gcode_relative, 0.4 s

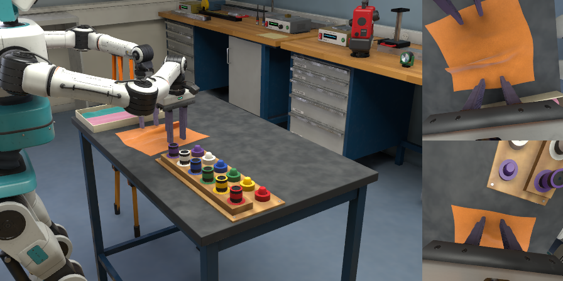R 525 -112 -5, -1 6 -100, -97 -24 -1, 42. L 491 67 -6, 0 -6 -100, -100 -2 0, 44. Base. Camera -56 -1547 628, 41 83 -39, 89 -45 -2

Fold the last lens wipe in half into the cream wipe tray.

T1 G91 G1 X0.3 Y-0.2 Z-4.6
T2 G91 G1 X0.1 Y-0.4 Z-5.0
